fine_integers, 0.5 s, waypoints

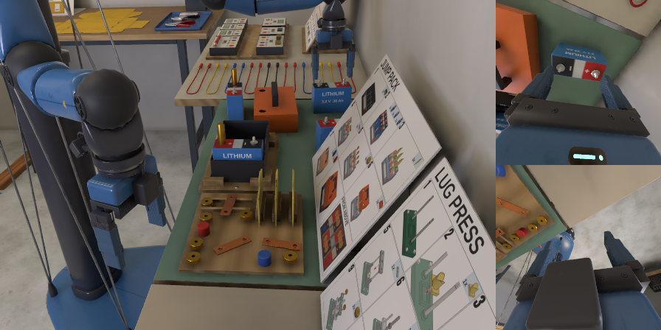R 511 -425 133, 0 0 -100, 0 -100 0, 94. L 577 415 116, 5 -9 -99, 89 45 1, 88. Base. Camera 904 -835 570, -38 77 -51, 91 42 -4
51090,-42504,13329,-31413,-1,7,9400,57656,41539,11569,15950,26017,-737,8841,0,0,0

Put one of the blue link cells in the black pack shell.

51103,-42481,13336,-31416,-1,5,9400,57603,41613,9760,15940,26007,-711,6541,14,-14,-2
